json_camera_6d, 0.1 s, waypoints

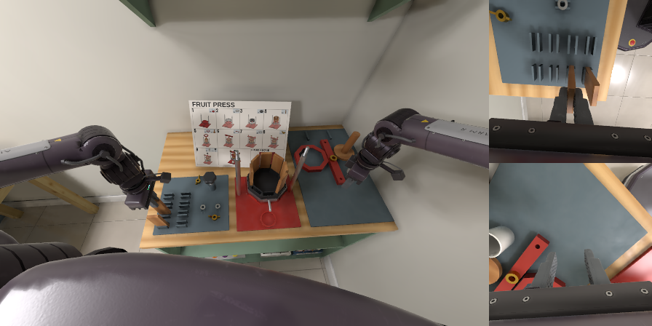R 388 68 687, 0 58 82, -65 62 -44, 40. L -304 133 622, 0 58 82, 4 82 -58, 9. Base. Head 11 54. Camera 729, 0 -58 -82
{"right": {"position": [0.388, 0.068, 0.687], "rotation": [0.758, 0.533, -0.375, -0.652, 0.620, -0.437], "gripper": 0.040}, "left": {"position": [-0.304, 0.133, 0.622], "rotation": [0.999, -0.035, 0.023, 0.042, 0.816, -0.576], "gripper": 0.009}, "base": [0.000, 0.000, 0.000], "head": [0.196, 0.950]}

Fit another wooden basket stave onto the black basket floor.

{"right": {"position": [0.388, 0.068, 0.687], "rotation": [0.755, 0.533, -0.381, -0.655, 0.617, -0.436], "gripper": 0.040}, "left": {"position": [-0.257, 0.116, 0.602], "rotation": [0.997, 0.056, -0.043, -0.071, 0.814, -0.576], "gripper": 0.000}, "base": [0.000, 0.000, 0.000], "head": [0.192, 0.949]}
